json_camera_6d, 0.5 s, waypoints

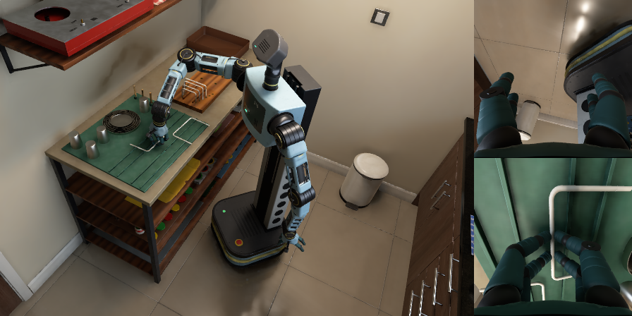R -397 -81 1776, -22 63 75, -86 -49 16, 0, tips 19 -8 130, 19 8 131, -19 8 131, -19 -8 131. L 296 467 1931, 17 55 82, -93 -18 32, 112, tips 19 66 131, 19 -66 131, -19 -66 131, -19 66 131. Base. Camera 2128, 10 -69 -72
{"right": {"position": [-0.397, -0.081, 1.776], "rotation": [-0.470, 0.603, -0.645, -0.856, -0.491, 0.165], "gripper": 0.000, "thumb": [0.019, -0.008, 0.130], "index": [0.019, 0.008, 0.131], "middle": [-0.019, 0.008, 0.131], "ring": [-0.019, -0.008, 0.131]}, "left": {"position": [0.296, 0.467, 1.931], "rotation": [-0.321, 0.817, -0.479, -0.931, -0.179, 0.319], "gripper": 0.112, "thumb": [0.019, 0.066, 0.131], "index": [0.019, -0.066, 0.131], "middle": [-0.019, -0.066, 0.131], "ring": [-0.019, 0.066, 0.131]}, "base": [0.000, 0.000, 0.000]}

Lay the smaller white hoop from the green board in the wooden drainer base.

{"right": {"position": [-0.394, -0.099, 1.758], "rotation": [-0.470, 0.603, -0.645, -0.856, -0.491, 0.164], "gripper": 0.000, "thumb": [0.019, 0.002, 0.126], "index": [0.019, -0.009, 0.122], "middle": [-0.019, -0.009, 0.122], "ring": [-0.019, 0.009, 0.122]}, "left": {"position": [0.296, 0.467, 1.931], "rotation": [-0.321, 0.817, -0.479, -0.931, -0.179, 0.319], "gripper": 0.112, "thumb": [0.019, 0.066, 0.131], "index": [0.019, -0.066, 0.131], "middle": [-0.019, -0.066, 0.131], "ring": [-0.019, 0.066, 0.131]}, "base": [0.000, 0.000, 0.000]}
